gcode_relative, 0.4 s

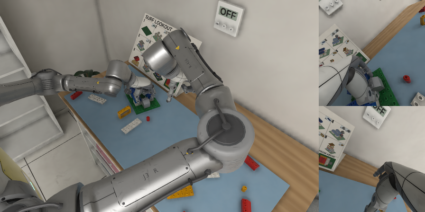R 692 -119 1015, 0 0 -100, 91 -42 0, 73, tips 9 -10 133, 16 112 134, 7 47 80, -11 43 71. L 684 81 855, 2 2 -100, -94 34 -1, 29, tips 14 -20 134, 17 -81 135, 7 -48 73, -11 -45 65. Base. Camera 182 -453 1585, 51 46 -73, 66 -75 0

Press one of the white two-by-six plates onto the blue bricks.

T1 G91 G1 X-1.5 Y-4.3 Z-0.8 A0.0 B0.1 C-2.5 S65.2
T1 M100 (thumb) 1.3 7.1 -0.1
T1 M100 (index) 0.0 -6.0 0.9
T2 G91 G1 X-0.6 Y1.3 Z12.9 A0.0 B0.0 C0.0 S27.9
T2 M100 (middle) 0.0 0.6 4.7
T2 M100 (ring) 0.0 1.3 4.2
